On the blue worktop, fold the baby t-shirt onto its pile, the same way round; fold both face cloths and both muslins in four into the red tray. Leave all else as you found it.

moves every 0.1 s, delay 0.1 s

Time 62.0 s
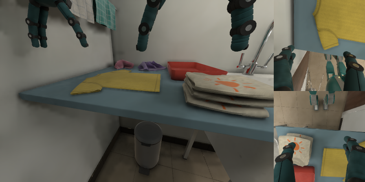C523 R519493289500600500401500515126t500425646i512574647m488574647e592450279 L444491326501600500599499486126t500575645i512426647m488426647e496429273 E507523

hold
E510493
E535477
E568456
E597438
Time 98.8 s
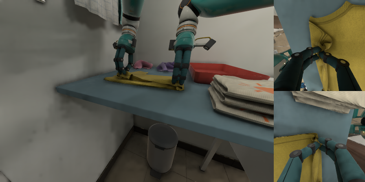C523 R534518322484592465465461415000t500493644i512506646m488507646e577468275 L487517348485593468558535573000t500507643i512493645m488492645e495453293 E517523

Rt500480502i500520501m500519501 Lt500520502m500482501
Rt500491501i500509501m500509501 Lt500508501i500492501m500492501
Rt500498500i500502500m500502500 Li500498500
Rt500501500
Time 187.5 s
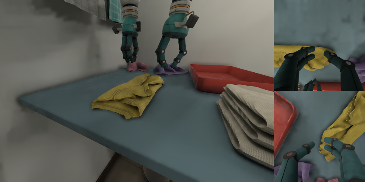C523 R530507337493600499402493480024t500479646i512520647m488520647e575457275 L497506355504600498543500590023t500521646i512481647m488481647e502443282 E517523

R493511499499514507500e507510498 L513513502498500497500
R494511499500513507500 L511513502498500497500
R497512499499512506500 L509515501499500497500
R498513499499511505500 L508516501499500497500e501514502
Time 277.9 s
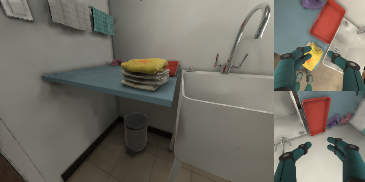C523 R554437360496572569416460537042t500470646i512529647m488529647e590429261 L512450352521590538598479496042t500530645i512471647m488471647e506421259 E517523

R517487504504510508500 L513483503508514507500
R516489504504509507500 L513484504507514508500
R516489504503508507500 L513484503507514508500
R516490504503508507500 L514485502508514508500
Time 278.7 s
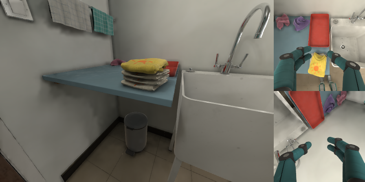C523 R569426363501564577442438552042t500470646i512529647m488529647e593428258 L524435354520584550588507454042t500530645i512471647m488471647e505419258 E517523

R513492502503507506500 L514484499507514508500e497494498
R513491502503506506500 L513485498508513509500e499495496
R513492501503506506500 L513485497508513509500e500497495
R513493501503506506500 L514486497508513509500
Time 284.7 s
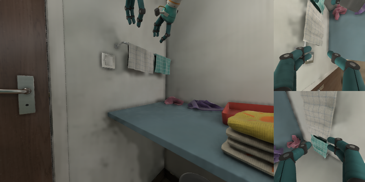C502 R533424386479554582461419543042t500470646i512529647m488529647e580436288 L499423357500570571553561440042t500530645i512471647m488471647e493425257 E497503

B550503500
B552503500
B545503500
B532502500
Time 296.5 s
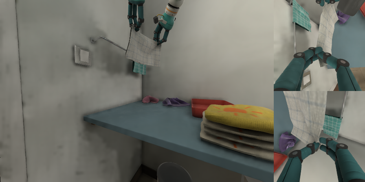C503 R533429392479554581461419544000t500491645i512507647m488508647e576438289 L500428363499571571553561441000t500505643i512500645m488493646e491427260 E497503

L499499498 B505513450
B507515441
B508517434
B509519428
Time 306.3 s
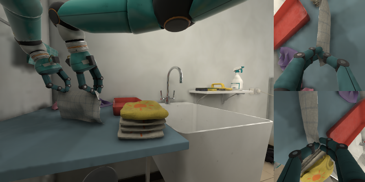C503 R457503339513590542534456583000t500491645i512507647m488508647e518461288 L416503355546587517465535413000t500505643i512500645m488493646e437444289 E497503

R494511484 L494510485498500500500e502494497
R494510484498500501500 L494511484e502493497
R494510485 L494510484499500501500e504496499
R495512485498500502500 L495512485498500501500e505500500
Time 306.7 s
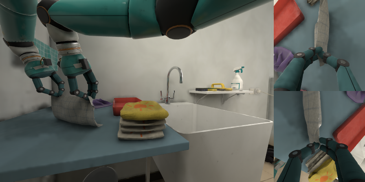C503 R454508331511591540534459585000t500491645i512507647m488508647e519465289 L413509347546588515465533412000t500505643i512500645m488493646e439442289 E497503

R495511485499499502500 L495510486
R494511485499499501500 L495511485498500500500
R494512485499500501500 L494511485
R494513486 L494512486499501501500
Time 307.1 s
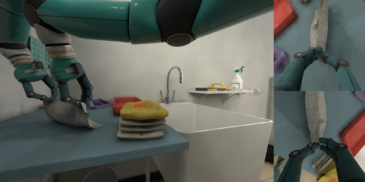C503 R451513325509592539534461585000t500491645i512507647m488508647e519468289 L411513341546588513465531412000t500505643i512500645m488493646e440442289 E497503

R495513486 L494513486
R495513486 L495513486499500500500
R495513486 L495513486
R494513487e496504497 L495513487499500501500
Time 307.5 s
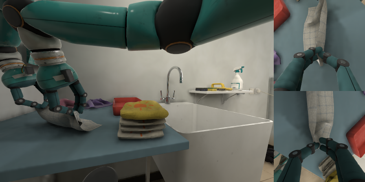C503 R449518320509592539535461585000t500491645i512507647m488508647e518471289 L408518336545588512464531412000t500505643i512500645m488493646e441443289 E497503

R494513487 L495514487
R495513487 L495514487
R496515487 L495514487e500508503
R495514487 L495513488e502512504
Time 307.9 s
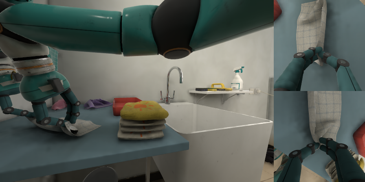C503 R447525313509592539535461585000t500491645i512507647m488508647e516475287 L406525329544589512464530411000t500505643i512500645m488493646e441446290 E497503

R495514487 L495514488e502513504
R495513488 L495513489e501513504
R497512491 L497512490e502514504
R497509493 L498509493e502511503
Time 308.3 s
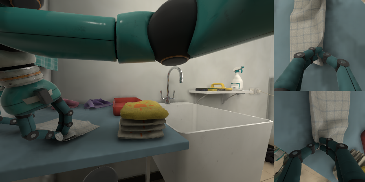C503 R445531309509592539535460585000t500492645i512507646m488508647e514478286 L404531324544589512464530411000t500505643i512500645m488493646e442451292 E497503

Le501505501
hold
L500499500
hold
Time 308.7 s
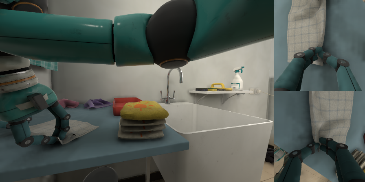C503 R444532308509592539535461585000t500491645i512507646m488508647e514479285 L403532324544589512464530411000t500505643i512500645m488493646e442453292 E497503

hold
R500500500
R500500499499500500500t500520488i500483491m500482491 L499500499499500500500t500496498i500503498m500506497
R499500498498500501500t500507495i500495496m500495496 L499500498498500500500t500505500i500493500m500498499e498496499
R499499497497500501500t500491500i500510499m500509499 L499499497498500501500t500514502i500483501m500488500e498495499
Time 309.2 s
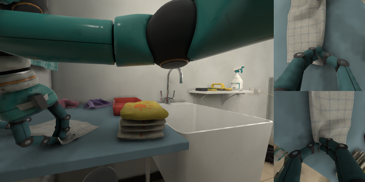C503 R444532307509592537535462586000t500491644i512507646m488508647e514479286 L403532323544589510464528411000t500505643i512499645m488493646e442452292 E497503

R499499497497500501500t500486501i500515500m500514500 L499499497498500501500t500518503i500483501m500485501
R499499497497500501500t500483502i500517501m500516501 L498499496497500501500i500483501m500486501
R499500496497500502500t500490501i500510501m500510501 L498500496497500501500i500490501e499496499
R498499496497500502500m500504500 L499499497498500501500m500497500e497494499
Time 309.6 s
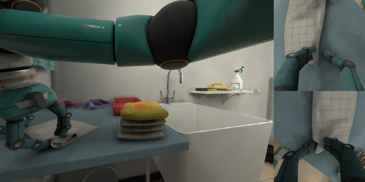C503 R443532306507594534535466587025t500478645i512521646m488520647e514479286 L403532322543590507464525410024t500522645i512482646m488480646e442452291 E497503

R498500496496500501500t500499501 L499499497498500501500
L499499497498500501500
R500500499i500499500
Rt500501500
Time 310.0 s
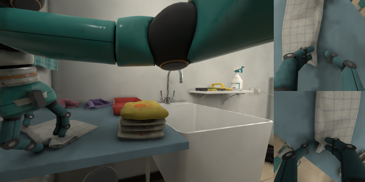C503 R443531304506595530536470588029t500476646i512523646m488522646e515480286 L402531320542591505464522409028t500523646i512479647m488478646e442450291 E497503

hold
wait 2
R499493499498500501500 L500493499498500502500e502490497
R499486498497499502500 L500486498497498505500e505480494
R500480498496495502500 L500480498497494506500e508476492
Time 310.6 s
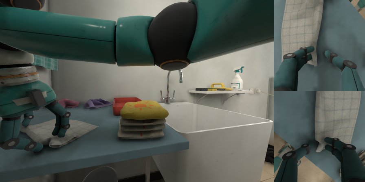C503 R443530304505596529536471589028t500477646i512522646m488522646e515479286 L402530320541591504463520409028t500523646i512479647m488478646e442449291 E497503

R501478499496491502500 L501478498496491506500e509476491
R502478501496488502500 L501478499497488506500e514481492
R503478503497486503500 L501478501498485505500e515481492
R505479504497485503500 L502479502499484505500e514484491
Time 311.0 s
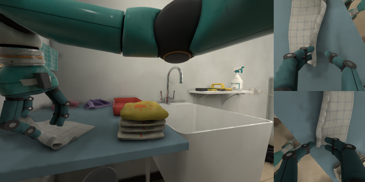C503 R443522304499597523526478594028t500477646i512522646m488522646e518476288 L402522319532595504474513404028t500523646i512479647m488478646e446439287 E497503

R506480505497485503500 L502480502499484505500
R506482507497485503500 L503481503499485505500
R507484509497485502500 L504483504499485505500
R509485511498485502500 L504484506499485505500
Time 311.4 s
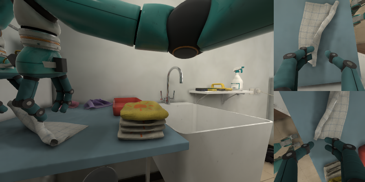C503 R445512306488598517502483599028t500477646i512522646m488522646e526472292 L403512321522597510499510401028t500523646i512479647m488478646e456434283 E497503

R511487512498485503500 L505487507499484504500
R512490514497485503500 L506489509499484504500
R512491516497486502500 L507491510499485505500
R511494514498488502500 L506494510499488504500
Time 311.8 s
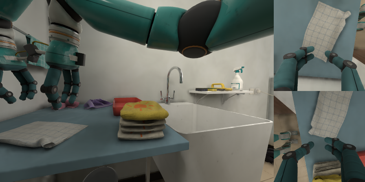C503 R450507311481598510480487597028t500477646i512522646m488522646e533472294 L405506324512599512522509403028t500523646i512479647m488478646e463435282 E497503

R509497511499491501500 L504496508499492502500
R504499506 L502498504499496501500
R501500503500499500500
R500500500
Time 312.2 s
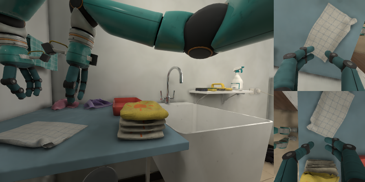C503 R453505315479598506470488595028t500477646i512522646m488522646e535472295 L406505327508599512531509405028t500523646i512479647m488478646e465436282 E497503

hold
R501499501500499500500t500496500i500504500m500503500 L500500500500498500500t500503500i500496500m500496500
R505497504501493499500 L501499501500492499500e500498499
R509495506503486499500t500497500 L503498503499485498500m500497500
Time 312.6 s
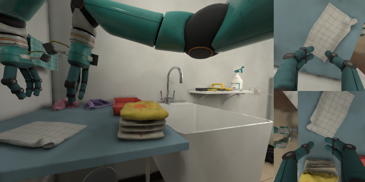C503 R453505316479598506468488594030t500476646i512523646m488523646e535472295 L407505327507599512534509406031t500525646i512477647m488477646e465436282 E497503

R512495507504482499500 L504496503499481497500
R512495508504481499500 L504496504499481497500
R512495508503482498500 L504496504499481498500
R511495508504482498500 L504497503499481498500e503500499
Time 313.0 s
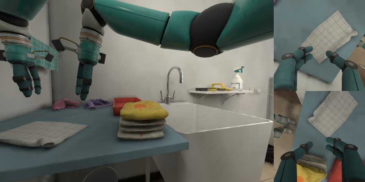C503 R458503319478597505444483581035t500474646i512525646m488525646e539471296 L408503328508599512558505419035t500526646i512475647m488475647e466437282 E497503

R511495508504482499500 L504497503499481497500
R511495508504481499500 L505496504499481497500
R511496508504481498500 L505496504499481497500
R511495508504481498500 L505496504499481497500
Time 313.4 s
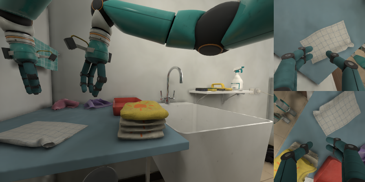C503 R463500322479598505424480562035t500474646i512526646m488525646e542469297 L410502330508599512579501439035t500526646i512475647m488475647e467437282 E497503

R511495508504481499500 L505496504499481497500
R511496508504482499500 L505496504499481498500
R510497508504482499500 L506496504499481497500e503499499
R510497507504481498500 L506496504499481497500e502498499
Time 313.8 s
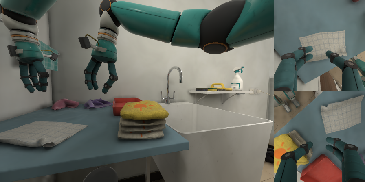C503 R468498326479598505408478534035t500474646i512526646m488525646e546468298 L413500332509599513594496467035t500526646i512475647m488475647e469439282 E497503

R509497507504481498500 L506497503499481497500e503500499
R508498507503481499500e506495500 L507499502498481497500e505503499
R508498507503481499500 L508499502498481497500e506504499
R508498508504481499500 L508499502499481497500e506501498
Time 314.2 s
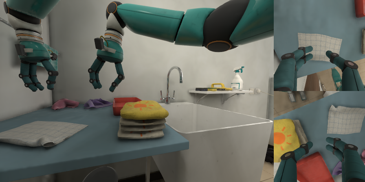C503 R472497329479598504403479508035t500474646i512526646m488525646e548467298 L415499332509599513599492492035t500526646i512475647m488475647e470439281 E497503

R508501507504482498500 L509501501499481497500
R507498507504481499500 L509498502499481497500
R507498506504481499500 L510499501498481497500
R507500507504481499500 L510500501498481497500
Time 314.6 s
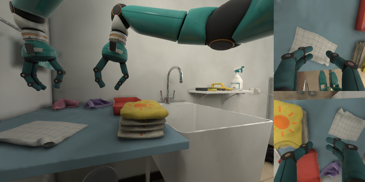C503 R476496332479598504405481476035t500474646i512526646m488525646e551466298 L420498333510599513596487525035t500526646i512475647m488475647e474440280 E497503

R506500507504481499500 L510500501499481497500
R505500507504481499500 L511501501499481497500
R505501506504482499500 L512501501498481497500e508501496
R505501506504482499500 L513501501498481497500e509500495
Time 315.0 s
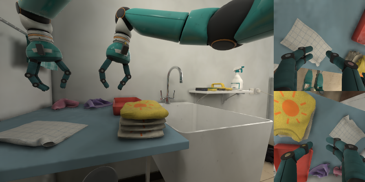C503 R478497335479598504414484452035t500474646i512526646m488525646e551466298 L424499333510599514586485548035t500526646i512475647m488475647e476442280 E497503

R504501506504481498500 L513501501499481497500
R504503506503481498500 L513504501498481497500
R502499506504481499500 L513499501499481497500
R502501506504481499500 L514501500499481497500
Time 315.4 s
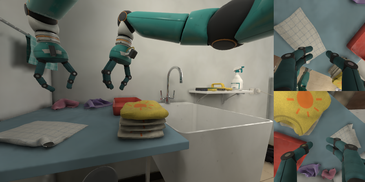C503 R480497337480598504431488429035t500474646i512526646m488525646e552466298 L430499334510598514568483571035t500526646i512475647m488475647e480443278 E497503

R502502506504481499500 L515501500498481497500
R502501506504481499500 L515501500498482497500e509500494
R502502506504481499500 L515501500498482497500
R502502505504481499500 L516501500499481496500
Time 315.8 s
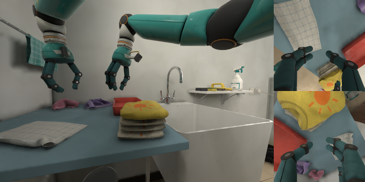C503 R480498340480598504454494411035t500474646i512526646m488525646e551466298 L436500334510598514545483588035t500526646i512475647m488475647e485445276 E497503

R501503505504482499500 L516501500499481496500
R501503506504482499500 L517500500498481497500
R500502506503481499500 L517501500498481497500
R500502505503481499500 L517502501498481497500
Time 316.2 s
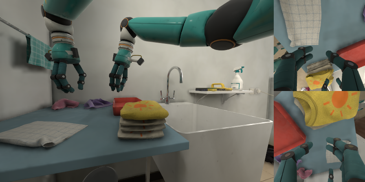C503 R481499342480598504480500402035t500474646i512526646m488525646e550466298 L443500333511598515517484597035t500526646i512475647m488475647e489446273 E497503

R499502505504481499500 L517502501498481496500
R499503505504481499500 L517502501498482496500e508500493
R500502505504481499500 L517502502499482497500
R500502505504481499500 L517503502499482497500
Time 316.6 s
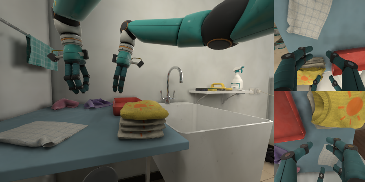C503 R481500344481598503513506401035t500474646i512526646m488525646e548465298 L452501334511598515485487598035t500526646i512475647m488475647e494448269 E497503

R499502505504481499500 L517503502498482497500
R499503505503482499500 L516503502498483497500
R499502503502489500500 L510502502499489498500
hold
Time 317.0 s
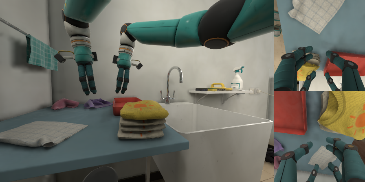C503 R481501346481598503535509407035t500474646i512526646m488525646e546465297 L458502335511598515463490593035t500526646i512475647m488475647e497450267 E497503

L500500500
hold
hold
B501498504
B503493512
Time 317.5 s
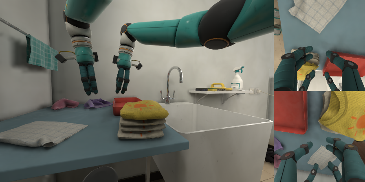C503 R481501346480598503536510407035t500474646i512526646m488525646e547465298 L458502335512598516462490592035t500526646i512475647m488475647e497450267 E497503

B505489521
B507484530
B510480538
L501500500 B512477545
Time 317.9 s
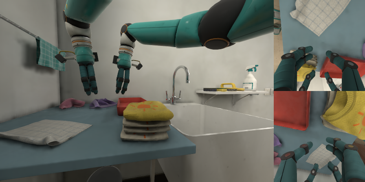C503 R481501346480598503536510407035t500474646i512526646m488525646e547465296 L458502335512598516462490592035t500526646i512475647m488475647e497450267 E497503

B513473551
B515471556
B517468562
B518466566
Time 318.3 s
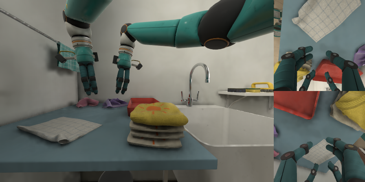C503 R480501346480598503536510407035t500474646i512526646m488525646e547465296 L458502335512598516462490592035t500526646i512475647m488475647e497450267 E497503

B518465568
B519464570
B519464570
B519464571
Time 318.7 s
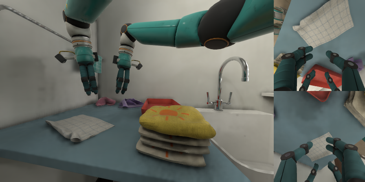C503 R480501346480598503536510407035t500474646i512526646m488525646e546465298 L458502335512598516462490592035t500526646i512475647m488475647e497450267 E497503

B518465569
B517466565
B517468562
B515471557
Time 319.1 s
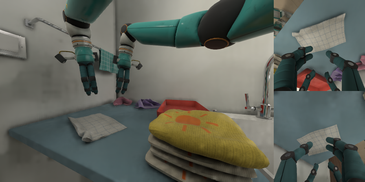C503 R480501346480598503536510407035t500474646i512526646m488525646e547465296 L458502335512598516462490592035t500526646i512475647m488475647e497450266 E497503

B513474551
B512477545
B510480538
B507484531
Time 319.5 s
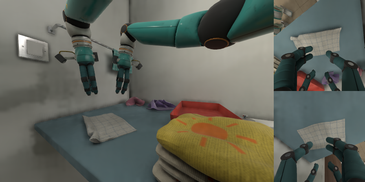C503 R480501346480598503536510407035t500474646i512526646m488525646e547465296 L458502335512598516462490592035t500526646i512475647m488475647e497450267 E497503

B505489522
B503493513
hold
hold
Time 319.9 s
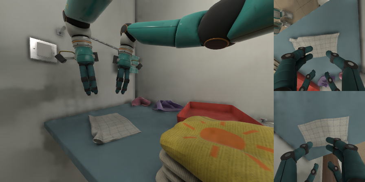C503 R480501346480598503536510407035t500474646i512526646m488525646e546465297 L458502335512598515462490592035t500526646i512475647m488475647e497450267 E497503

hold
hold
hold
R500501500 L501501500
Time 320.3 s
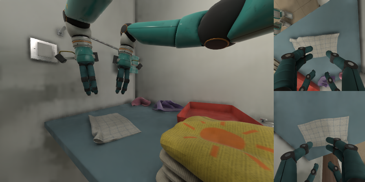C503 R480501346480598503536510407035t500474646i512526646m488525646e546465298 L458502335512598515462490592035t500526646i512475647m488475647e497450267 E497503

R501505500 L502505500499500500500
R501510501499499499500 L503510501498499499500
R502517502497498498500 L505517502498499499500
R501521502497498498500 L506522502497499499500
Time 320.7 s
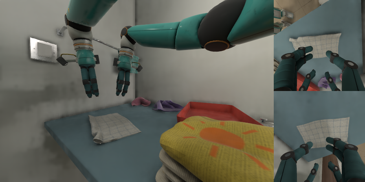C503 R481504347481598502537509407035t500474646i512526646m488525646e546467298 L459505335512598514461492592035t500526646i512475647m488475647e497452268 E497503

R502523502497498498500 L506524502496499499500
R502523501497498498500 L505524502496498499500
R501524501497498497500 L504524502497498499500
R501524501497498497500 L503524502497499499500e497509505
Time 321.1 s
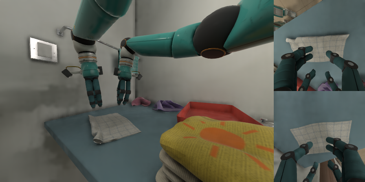C503 R482514347484599496540503408035t500474646i512526646m488525646e544471297 L462516335513599508459498591035t500526646i512475647m488475647e497457269 E497503

R500524501497498498500 L502524501497499499500e496507505
R500524501498498498500 L501523500497499499500
R500523501498499499500 L500523501498499499500
R500524500 L500525500
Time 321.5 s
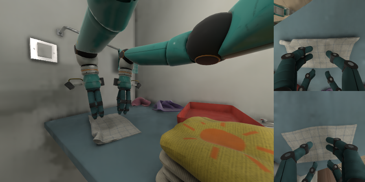C503 R482527347488599491543497410035t500474646i512526646m488525646e538476296 L462528336515599504458503591035t500526646i512475647m488475647e495462272 E497503

R500519500499500499500 L500520500499500499500
R500514500 L500513500
L500506500
R500502500 L500502500
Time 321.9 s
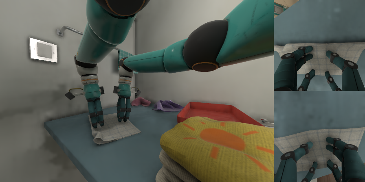C503 R482533347489599490543496410035t500474646i512526646m488525646e536479295 L462534335516599503458504591035t500526646i512475647m488475647e495465273 E497503

hold
hold
R500501501 L500501500
R500502500 L500502500
L500502500
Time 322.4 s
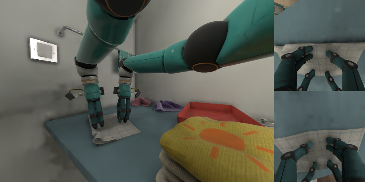C503 R482533347488599490542496410035t500474646i512526646m488525646e536479295 L462534336516599503458504591035t500526646i512475647m488475647e495465273 E497503

R500501500
hold
hold
R500502500
R500503500
Rt500499500 Lt500501500i500499501
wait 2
Rt500504500i500496500m500495500 Lt500495500i500504500m500505500
L500502500i500505500
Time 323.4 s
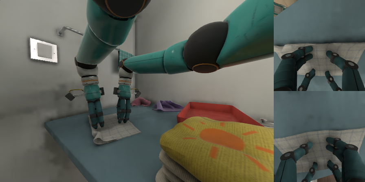C503 R482533347488599491543496410035t500474645i512526646m488525646e536479295 L462534336516599503458504591035t500527646i512475647m488475647e494465273 E497503

Lt500495500
Rt500504500i500496500m500495500 Lt500495500i500505500m500505500
Rt500504500i500496500m500495500 Lt500495500i500505500m500505500
Rt500504500 Lt500494500m500505500
